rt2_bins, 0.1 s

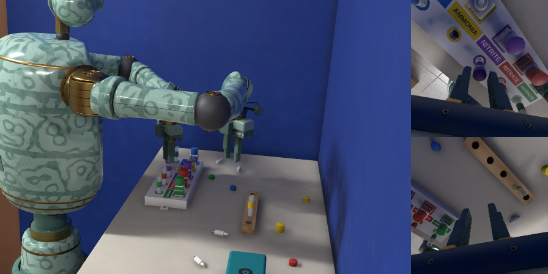R 478 -258 174, 0 1 -100, 30 -95 -1, 28. L 393 -6 94, -1 0 -100, -5 -100 0, 28. Base. Camera -371 -1536 731, 48 82 -31, 87 -49 5

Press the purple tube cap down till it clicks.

0 128 128 128 128 128 128 190 128 130 130 128 128 128 191 128 128 128
